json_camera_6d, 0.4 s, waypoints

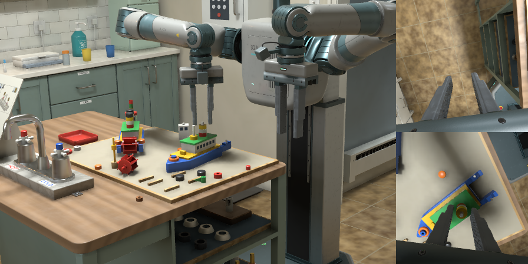R 14 -36 1894, 3 96 27, 99 -5 9, 36. L 220 -4 1465, 3 96 27, -65 -19 74, 40. Base. Camera 611, -3 -96 -27
{"right": {"position": [0.014, -0.036, 1.894], "rotation": [-0.100, -0.266, 0.959, 0.995, -0.052, 0.089], "gripper": 0.036}, "left": {"position": [0.220, -0.004, 1.465], "rotation": [-0.759, 0.197, -0.620, -0.650, -0.187, 0.736], "gripper": 0.040}, "base": [0.000, 0.000, 0.000]}

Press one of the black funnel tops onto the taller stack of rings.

{"right": {"position": [0.010, -0.080, 1.828], "rotation": [-0.100, -0.265, 0.959, 0.995, -0.052, 0.089], "gripper": 0.036}, "left": {"position": [0.220, -0.005, 1.465], "rotation": [-0.759, 0.197, -0.620, -0.650, -0.187, 0.736], "gripper": 0.040}, "base": [0.000, 0.000, 0.000]}
